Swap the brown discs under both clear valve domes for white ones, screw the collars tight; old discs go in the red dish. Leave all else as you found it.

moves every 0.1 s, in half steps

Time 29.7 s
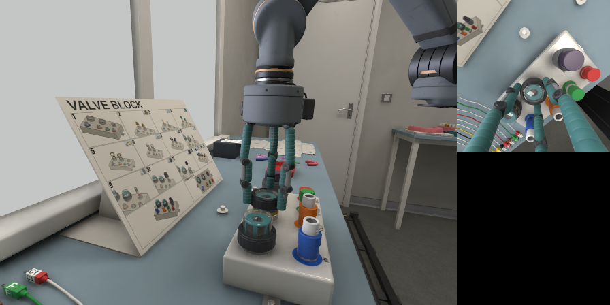C513 R519540352500600500537500593057e561428360

R500432502500520500500
R493434520500522500500
R489446542500524498500
R482466569500524498500
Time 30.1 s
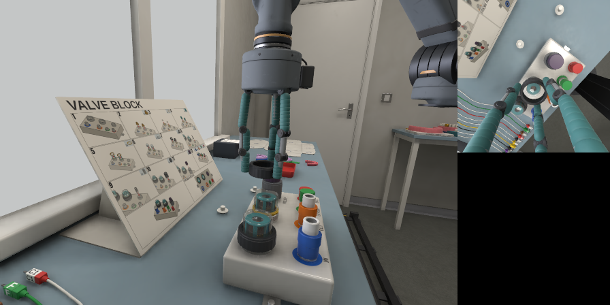C513 R517527357500600500552500586057e566422364

R475484589500522500500
R475502599500522500500
R475516599500524500500
R475532593502524500500
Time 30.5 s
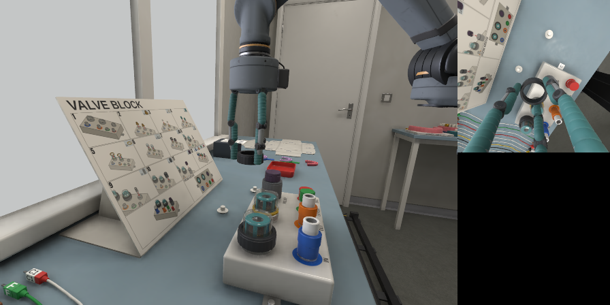C513 R512528378501600499566500575057e563425375

R477544589502524500500
R480558577502522502500
R484570568502522502500
R488574552502518502500
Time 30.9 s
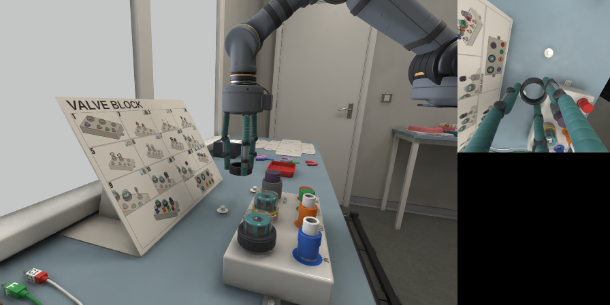C513 R508541394501600500577500563057e556434384

R491574534500512502500
R493568518500506502500
R498560510
R500550504502502502500
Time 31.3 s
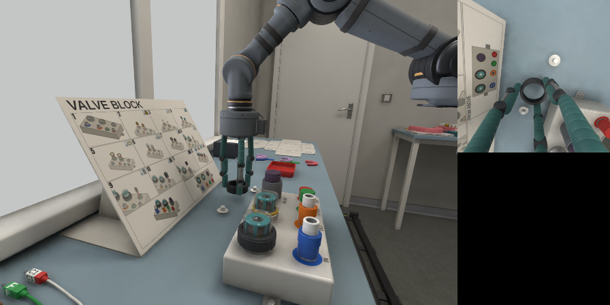C513 R507555398500600499580500560057e551443388

R500542502
R500530500
R500520498
R500510498
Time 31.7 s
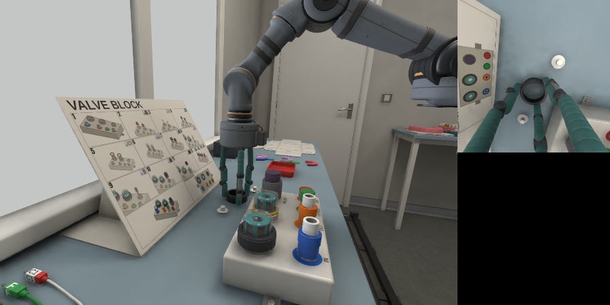C513 R507561398499600500580500560057e549447389

hold
hold
R500504500500500498513
hold
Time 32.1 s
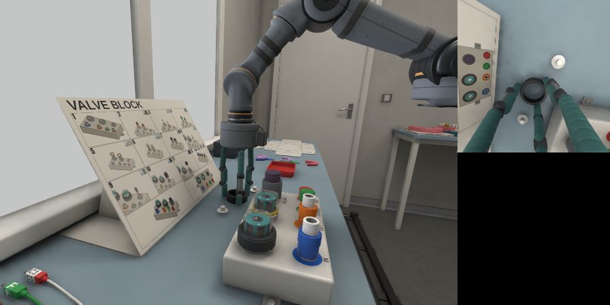C513 R507561398500600500580500560061e549448389

hold
hold
hold
hold
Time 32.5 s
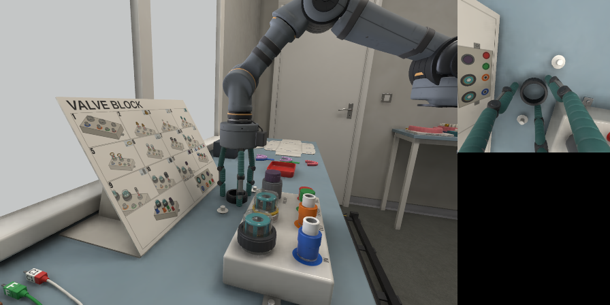C513 R507561398500600500580500560070e549448389

R500492500
R500474500
R500450498500502500487
R500428496
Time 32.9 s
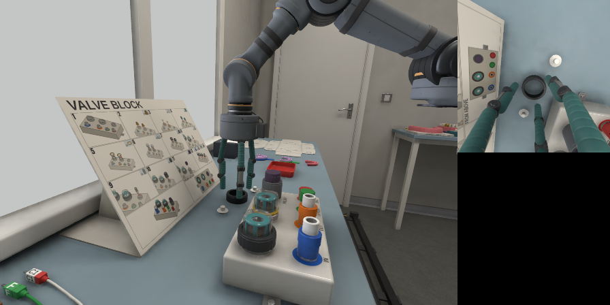C513 R507554398500600500581500559069e551444388

R504412484500504500500
R507406468
R512410448500504498500
R516422428
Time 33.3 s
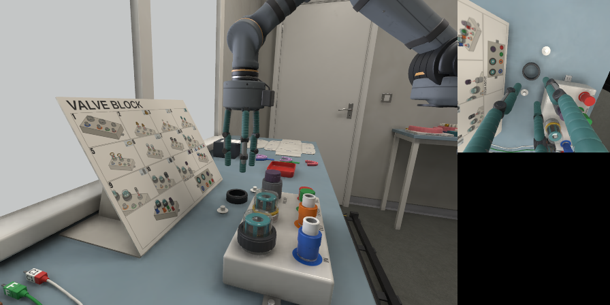C513 R509535390499600500582500557057e558432383

R521440415500502498500
R525454405500504498500
R527470401
R525486397498504498500e519484451
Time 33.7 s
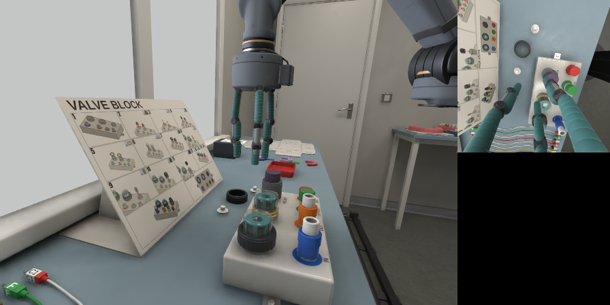C513 R514526370499600501584500555057e564423372

R523504403498504498500
R523520413
R518536433500502500500
R511550458500504500500
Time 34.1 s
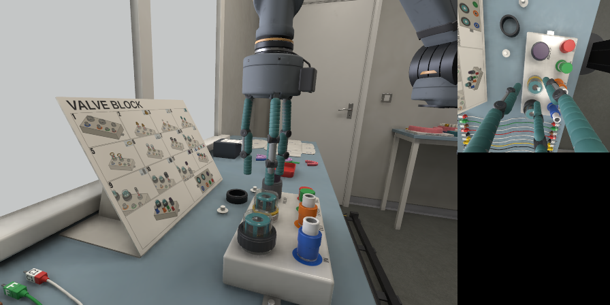C513 R518531353500600501585500553057e565422362

R507552480498504500500
R502548494498504500500
R500538500
R500528500500502500500
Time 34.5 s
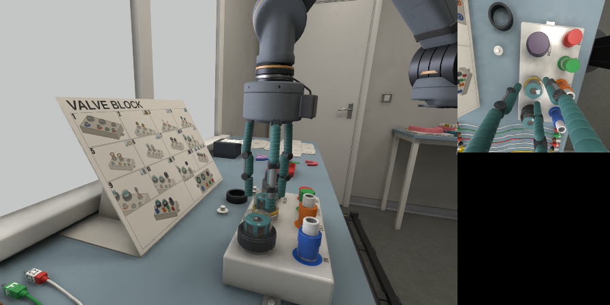C513 R519541351500600500586500551057e561427360

R500518500500502500500
hold
hold
hold
R500500500500500500476
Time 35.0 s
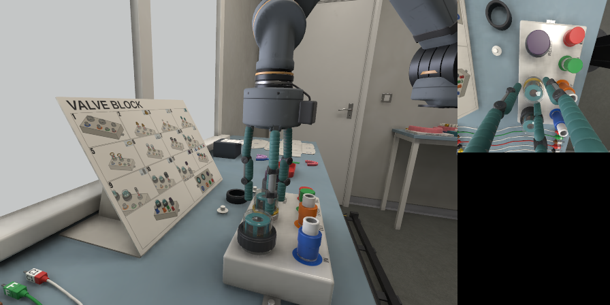C513 R519542351500600500587500550057e560428360

hold
hold
hold
hold
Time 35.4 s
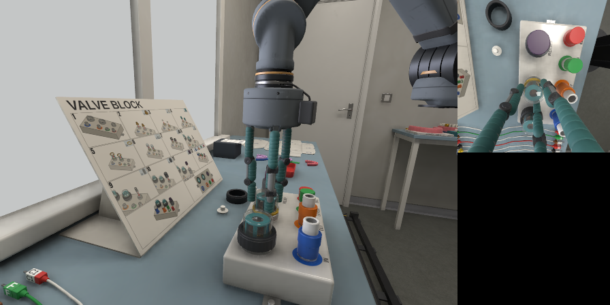C513 R519542351500600500587500550044e560428360

hold
hold
hold
R500492500
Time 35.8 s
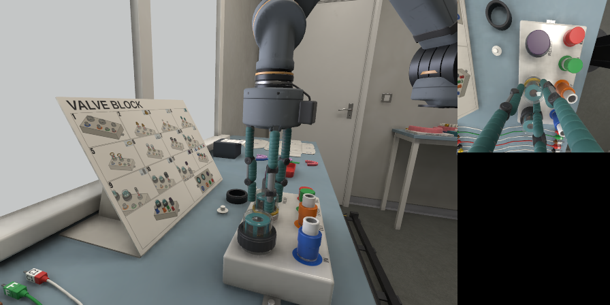C513 R519542351500600500587500550043e560428360

R500476500
R498458500
R494444500
R480446493
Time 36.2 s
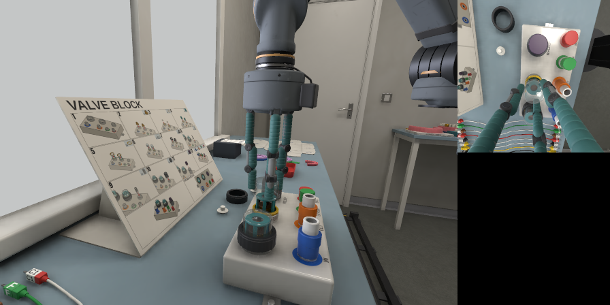C513 R518534351500600500587500550043e563424360

R458464485
R435492478
R417518471
R415540471
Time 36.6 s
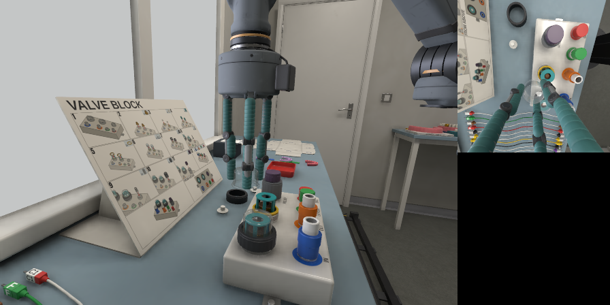C513 R506531347501600500587499550043e556430356

R421558474
R435568478
R451572483
R466570489
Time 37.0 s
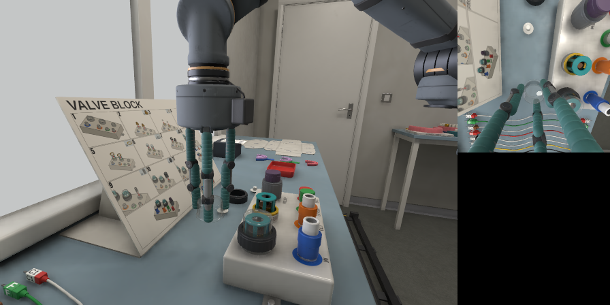C513 R492544342501600500587499550043e543445351

R480566493
R488558498
R494548500
R498536500
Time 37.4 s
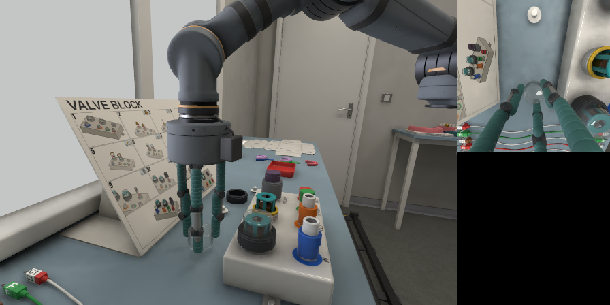C513 R489557341501600500587499550043e539454349

R500526500
R502516500
hold
R502506500
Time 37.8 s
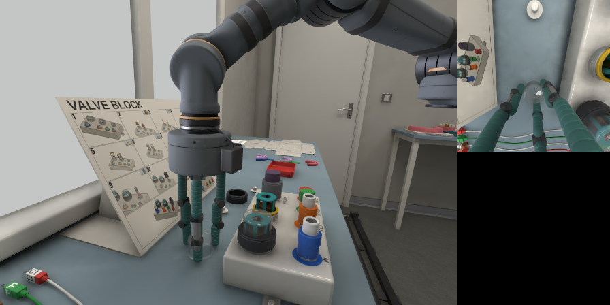C513 R489560341500600500587500550043e538456349

hold
hold
R500506500500500500514
hold
hold
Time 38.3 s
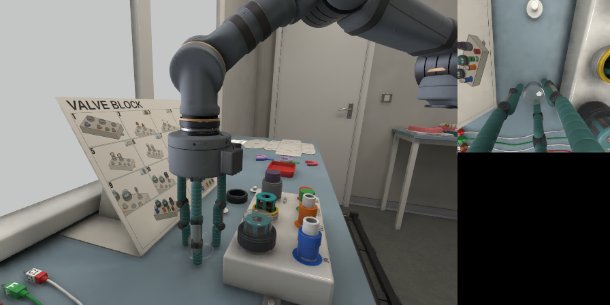C513 R489561341500600500587500550052e538456349

hold
hold
hold
R500492500
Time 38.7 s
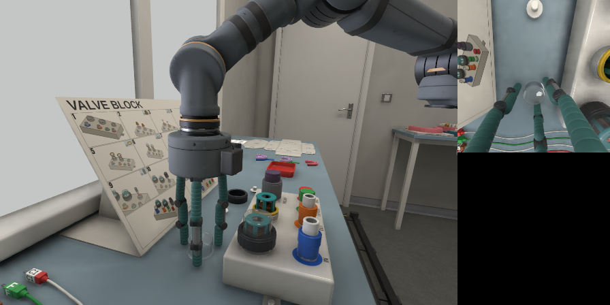C513 R489561341500600500587500550057e538456349

R500474500
R502450500500500500493
R504426502
R518410507
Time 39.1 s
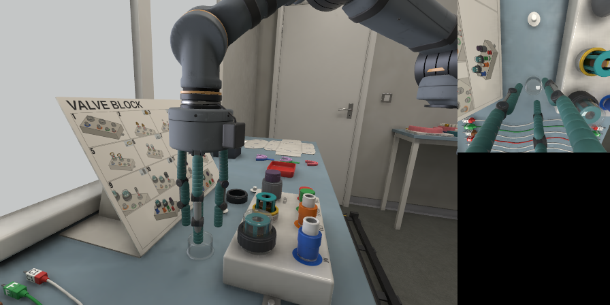C513 R489548342499600500587501550050e541450350

R538406513
R561418520
R579434528
R589456531
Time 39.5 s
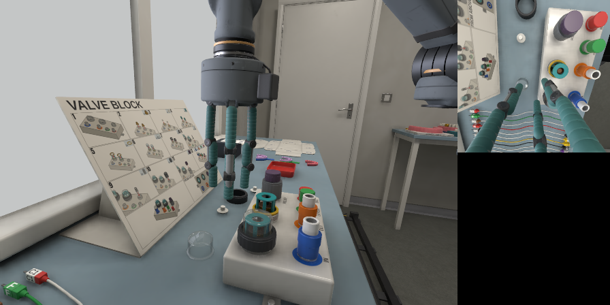C513 R503532346498600500587501550050e553432355

R589478531
R577504526
R557530520
R536544511
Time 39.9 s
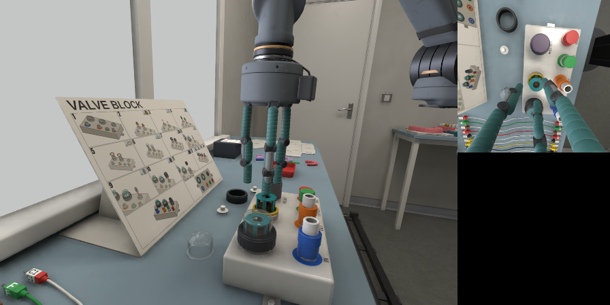C513 R518534351499600500587501550050e563424360

R514548504
R504540500
R500530500
R500518500
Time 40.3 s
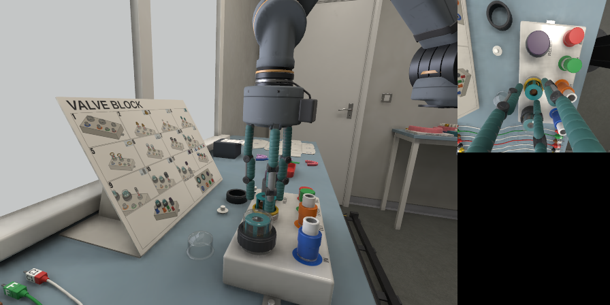C513 R519542351500600500587500550050e560427359

hold
hold
hold
R500500502500500500480
hold
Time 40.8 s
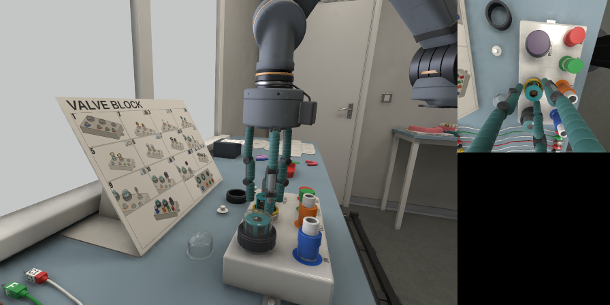C513 R519543352500600500587500550049e560428359

R500500500
hold
hold
hold
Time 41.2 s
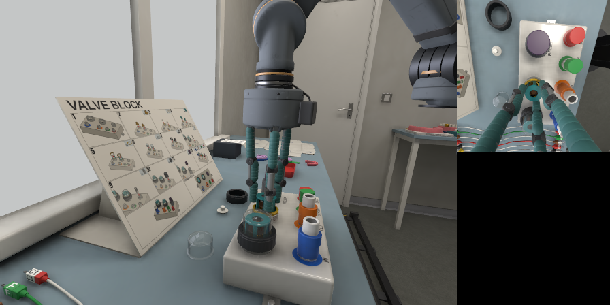C513 R519543351500600500587500550036e560428359

hold
hold
R500492500
R500474500
R500454500
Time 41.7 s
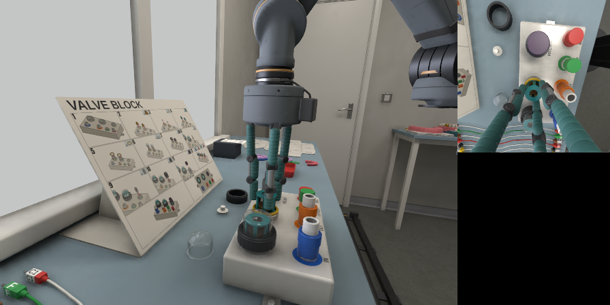C513 R519540351500600500587500550035e561426360

R498440500
R486448506
R466472513
R445506520
